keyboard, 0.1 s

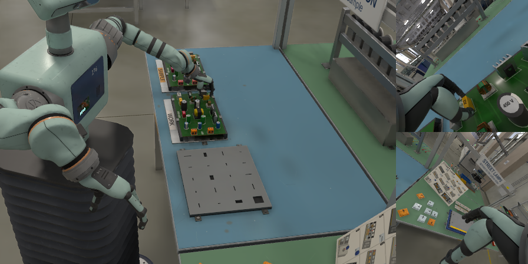R -123 618 563, 0 100 0, 96 0 -27, 81, tips 13 -10 103, 18 89 104, 3 90 105. L 77 1000 1596, 9 100 -3, -95 8 -29, 14, tips 12 -20 104, 13 -56 105, 5 -37 56. Base. Camera 1040, 2 60 80, 100 -4 0

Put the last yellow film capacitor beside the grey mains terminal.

L> d1 f1 x14
